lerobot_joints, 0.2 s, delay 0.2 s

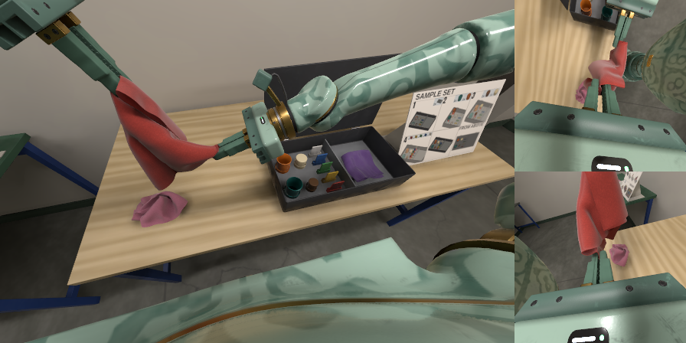R joints 117 45 -123 128 3 10 -100, 366 3 344, 3 93 -37, 100 -3 0, 2. L joints 128 41 -93 103 -85 104 -58, 405 116 478, -1 -31 -95, -100 2 0, 9. Torso joints 380. Base. Head -14 55. Camera 122 -18 606, 56 -14 -82, -24 -97 0
{"right_j1.pos": 116.8, "right_j2.pos": 44.9, "right_j3.pos": -123.1, "right_j4.pos": 128.4, "right_j5.pos": 2.6, "right_j6.pos": 10.4, "right_j7.pos": -99.9, "right_grip.pos": 2, "left_j1.pos": 128.5, "left_j2.pos": 40.6, "left_j3.pos": -92.8, "left_j4.pos": 103.0, "left_j5.pos": -85.3, "left_j6.pos": 104.2, "left_j7.pos": -58.4, "left_grip.pos": 8, "t1.pos": 380.2, "forward.pos": 0.0, "left.pos": 0.0, "turn_left.pos": 0.0, "pan.pos": -13.9, "tilt.pos": 55.0}

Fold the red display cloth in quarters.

{"right_j1.pos": 142.7, "right_j2.pos": 31.5, "right_j3.pos": -139.5, "right_j4.pos": 126.4, "right_j5.pos": 7.6, "right_j6.pos": 18.4, "right_j7.pos": -93.3, "right_grip.pos": 0, "left_j1.pos": 124.0, "left_j2.pos": 46.8, "left_j3.pos": -92.2, "left_j4.pos": 108.0, "left_j5.pos": -82.7, "left_j6.pos": 96.2, "left_j7.pos": -57.0, "left_grip.pos": 5, "t1.pos": 380.4, "forward.pos": 0.2, "left.pos": -0.1, "turn_left.pos": 0.0, "pan.pos": -13.8, "tilt.pos": 55.0}
